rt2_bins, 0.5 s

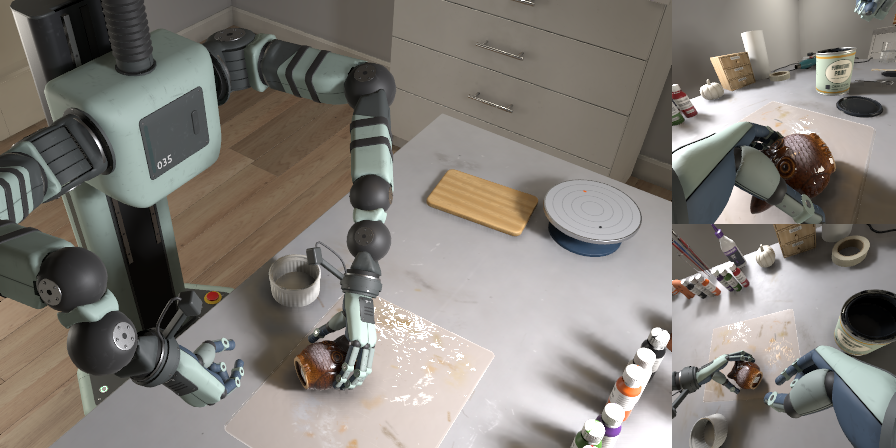R 529 -285 955, -21 87 -44, 68 -20 -71, 6, tips 13 26 105, 13 52 105, 6 37 63, -9 33 56. L 558 -122 794, -28 -57 -77, -90 43 1, 81, tips 12 14 102, 18 -81 105, 3 -83 105, -11 -83 102. Camera 965 -652 1679, -45 60 -67, 80 60 1

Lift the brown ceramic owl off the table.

0 128 128 128 128 128 128 235 128 128 128 128 128 128 128 128 128 128 128 128 128 128 128 128 128 128 73 128 118 130 128 128 129 128 131 128 128 132 128
